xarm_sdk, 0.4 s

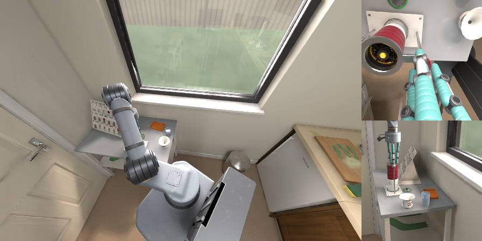R 586 -140 251, 0 0 -100, -26 -97 0, 28. Base. Camera -13 106 990, 40 -54 -75, -80 -60 0
arm.set_servo_cartesian([585.7, -140.1, 251.3, -179.8, 0.2, -15.1])
arm.set_gripper_position(189)
base.move(0.0, 0.0, 0.0)

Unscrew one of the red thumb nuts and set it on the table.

arm.set_servo_cartesian([584.9, -140.7, 251.3, -179.8, 0.0, 40.3])
arm.set_gripper_position(127)
